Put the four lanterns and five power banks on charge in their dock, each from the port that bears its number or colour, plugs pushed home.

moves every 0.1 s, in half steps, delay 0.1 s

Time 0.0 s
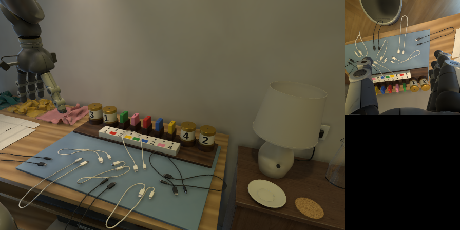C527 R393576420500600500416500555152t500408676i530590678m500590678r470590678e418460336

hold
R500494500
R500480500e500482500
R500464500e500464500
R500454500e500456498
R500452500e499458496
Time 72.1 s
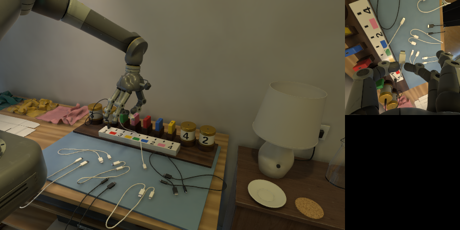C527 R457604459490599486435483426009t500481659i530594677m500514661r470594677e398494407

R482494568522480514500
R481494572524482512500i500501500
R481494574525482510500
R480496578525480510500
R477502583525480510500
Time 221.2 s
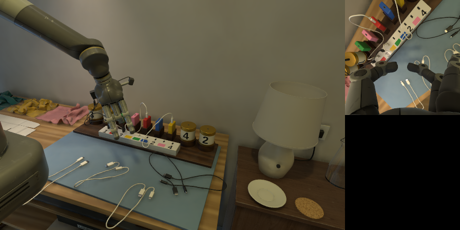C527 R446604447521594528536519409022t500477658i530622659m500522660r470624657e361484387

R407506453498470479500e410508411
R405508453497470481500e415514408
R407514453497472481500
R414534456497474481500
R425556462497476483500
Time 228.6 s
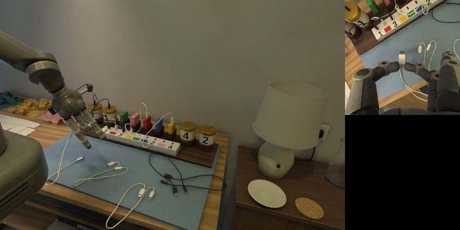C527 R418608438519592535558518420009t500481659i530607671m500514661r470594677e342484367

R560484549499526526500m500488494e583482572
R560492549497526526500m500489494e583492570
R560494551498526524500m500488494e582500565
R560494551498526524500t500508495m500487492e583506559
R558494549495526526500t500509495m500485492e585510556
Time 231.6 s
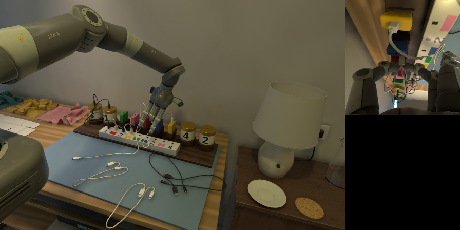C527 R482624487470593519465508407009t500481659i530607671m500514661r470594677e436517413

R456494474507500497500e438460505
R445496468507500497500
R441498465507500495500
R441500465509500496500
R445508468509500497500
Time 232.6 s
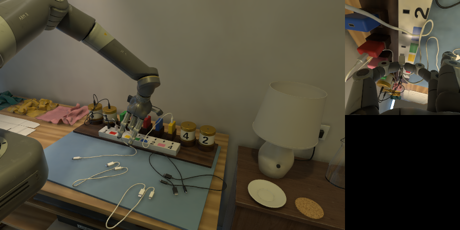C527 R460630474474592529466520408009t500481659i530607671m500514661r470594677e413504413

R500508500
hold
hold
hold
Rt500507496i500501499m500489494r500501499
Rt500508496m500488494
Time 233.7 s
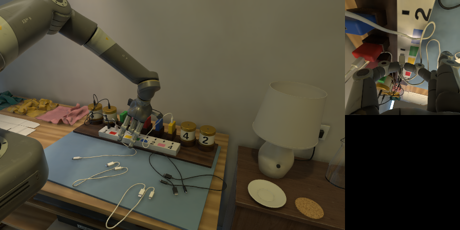C527 R460632474474592529466520408009t500481659i530604673m500513661r470595676e413506414

R521508494506496513500t500509495i500504497
R519506495504498513500t500508495
R506504499503498509500
R498504500
R496504501
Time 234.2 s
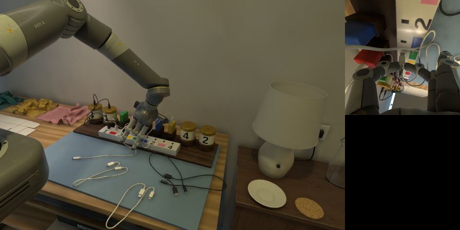C527 R464634473464588532466520408009t500481659i530602674m500513661r470594676e424508414

hold
hold
hold
R500502498
R498504500
hold
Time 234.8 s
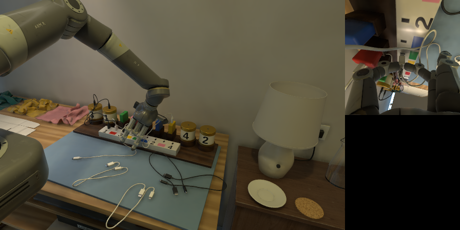C527 R463635473464588532466520408009t500481659i530602674m500513661r470594676e424509414

R496502499
R498504500
R498504498500502498500
R500506498494504487500
R500504498490506476500t500509495m500486493
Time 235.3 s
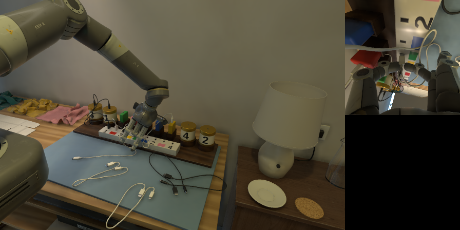C527 R463636473465588532466520408009t500481659i530602674m500514661r470594676e423509414

R498502500490506474500
R500502500492504478500t500511494m500484491
R502502500491504480500t500512493m500482489
R502502500493504481500m500483490r500499500
R500502502493504481500m500482489
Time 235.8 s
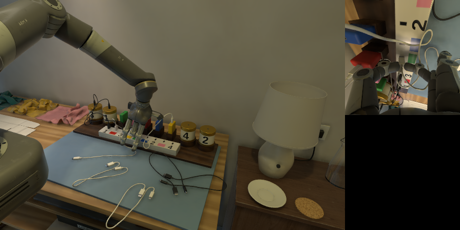C527 R463636473485595526466520408009t500481659i530602674m500514661r470595676e408509414

R502502502493504481500t500514492m500479487e445518498
R504504501491506480500t500515491m500477485r500501500
R504504501493506482500t500516490m500475484
R500504502496502489500
R498504502t500517490
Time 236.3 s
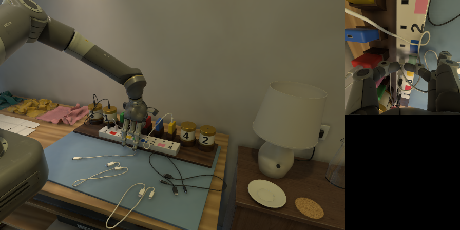C527 R464636473503598520466520408009t500481659i530602674m500514661r470595676e394513414

R498506502
hold
hold
hold
R500510502500500500500t500523485m500467475r500501500
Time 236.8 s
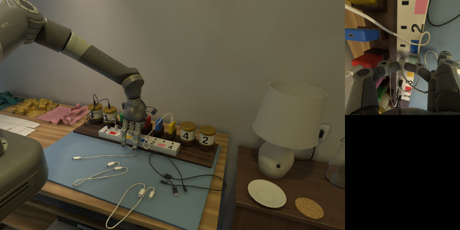C527 R464636473505598520466520408009t500482659i530602674m500514661r470595676e393513414

R500514502t500524483m500464472
R498518502t500525483
R498522502502500500500t500525482m500464471r500499500
R498524502m500464472
R496526499
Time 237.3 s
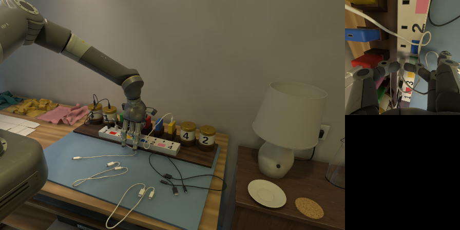C527 R464637474506598521466522409009t500481660i530602674m500513660r470595676e393514414

R496526499
R495526503
R493528505
hold
hold
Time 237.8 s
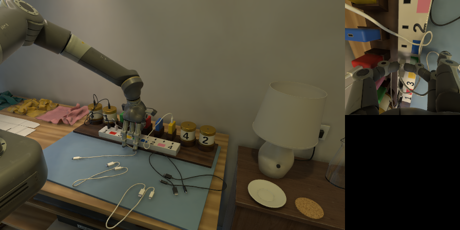C527 R464638474506597522466523409009t500481660i530602674m500513659r470595676e393515414

R497528504
R502528500
R506530499
hold
R504530499498500502500
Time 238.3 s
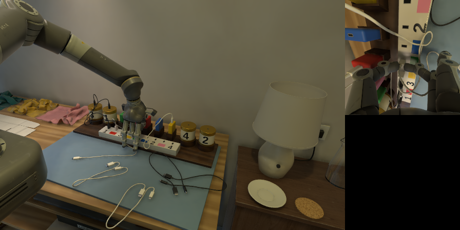C527 R464638474506597522466523409009t500481659i530602674m500513658r470595676e393515414

hold
hold
R502522500t500526482i500506497m500466476
R500516502t500520487i500509494m500474484r500508496
R500508502t500507494i500514490m500493495r500517491
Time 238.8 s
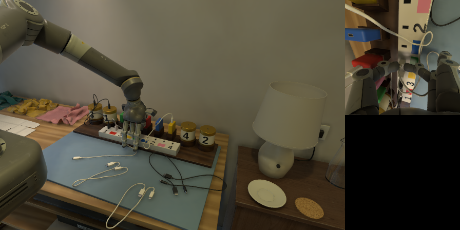C527 R464638474506597522466523409009t500480660i530603674m500513659r470595676e393514414

R500500502t500497498i500518486m500507501r500523487
R511492498t500496499i500515488m500510502r500517489
R524482492t500495499m500511502r500514489
R531474487t500497500m500505501r500505496
R528470489r500509492
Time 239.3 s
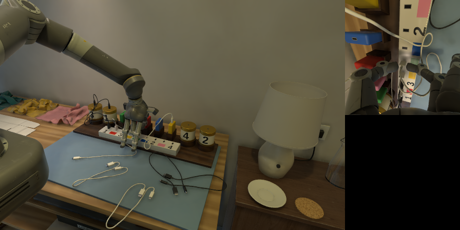C527 R466636474506598521466522409020t500478658i530624658m500521660r470617664e394513414

R519470493m500499500r500505496
R509474497r500503497
R502484498
Rr500501499
Rr500503497
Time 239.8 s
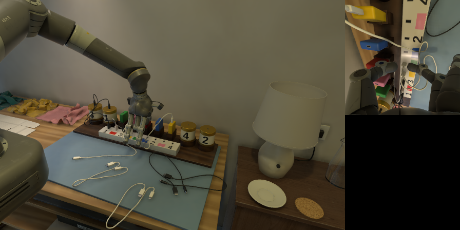C527 R471629472506598521466522409022t500476658i530625657m500522660r470622659e396508413

hold
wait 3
R496484499t500501499i500499500m500498499r500502498
R492462497t500504498i500497503m500494497r500500499e483480491
R487440494t500502499i500499500m500497499r500503498
R481426491500504502500t500504499i500496504m500494498r500501499
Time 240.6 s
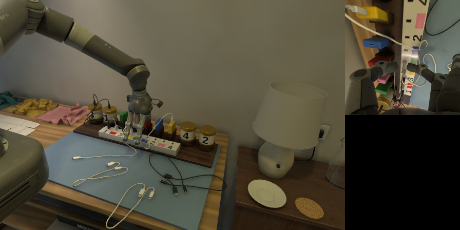C527 R470625472506598521466522409019t500477657i530623658m500520659r470621661e395506412

R472420487498520510500t500499501i500501499m500502502r500505496
R460422483497536518500t500499501i500505496m500503502r500505496
R449440479494546521500i500505496
R444462474492550523500
R442482473492550523500r500501499
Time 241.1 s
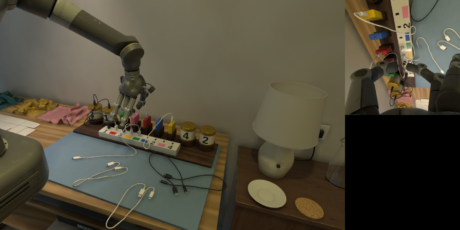C527 R460605467500598519443516419018t500478657i530624658m500519660r470624658e389490405

R441494475492548521500e482480485
R443500476490548521500e484488489
R447504476488550522500i500502498
R449506479486550522500
R453504477486548520500
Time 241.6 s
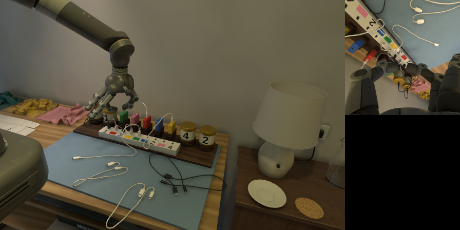C527 R444603460488598514411495455019t500478658i530623658m500520660r470625657e385484400

R451504477487548518500
R451504479485548518500
R453504479482548519500
R453504479480548519500
R453506479481548517500
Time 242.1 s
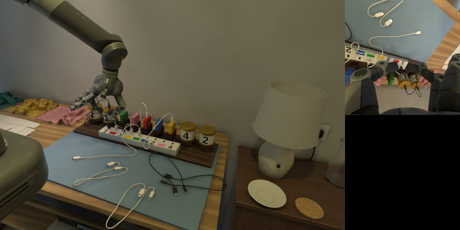C527 R430604454476597509403475503019t500478658i530623659m500520660r470625657e384480397

R451506479481546517500e497496495
R453508479479546517500
R453514479477546516500
R455524480475546516500
R459532480475546514500
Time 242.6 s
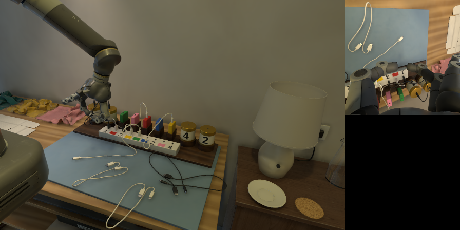C527 R417606448464593503420468551019t500478658i530623659m500520660r470625657e384479396

R464542483475546514500
R470552486473544513500
R479564490471544513500e518548536
R487574494471544513500
R491584496474540512500
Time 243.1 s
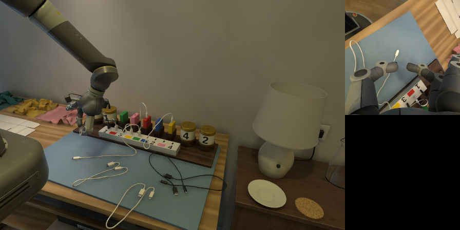C527 R407619444453588498456478587019t500478658i530623659m500520660r470625657e387486402

R496586497476534508500
R496574497485520505500
R496558499
R496538497e496530509
R498522498502500498500e491518504
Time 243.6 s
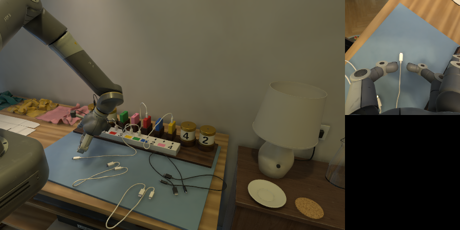C527 R405640443446584495480493598019t500478658i530623659m500520660r470625657e395503411

R500510498
hold
hold
hold
hold
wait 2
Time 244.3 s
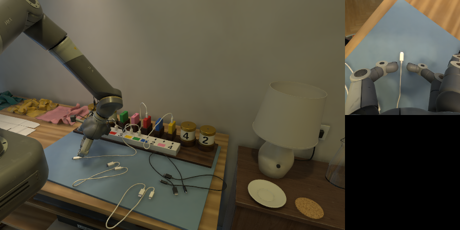C527 R405643443447585495480492598019t500478658i530623659m500520660r470625657e394505412

R494512501
R488526500
R486532500500498500500
R490532500
R494526501
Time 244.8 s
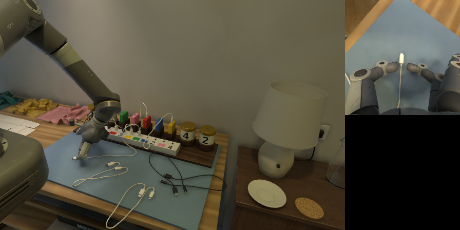C527 R402649443447584495479492597019t500478658i530623659m500520660r470625657e393509413

R496520499
R498516500
R500514500
hold
hold
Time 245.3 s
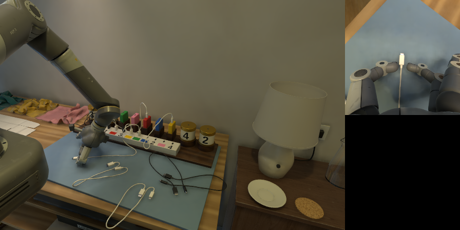C527 R401654443447584495478492597019t500478657i530623659m500520660r470625657e394513414

hold
R502500500t500500501
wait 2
Rt500505500i500502498m500495500
hold
Rm500495500
Rt500504500m500495500
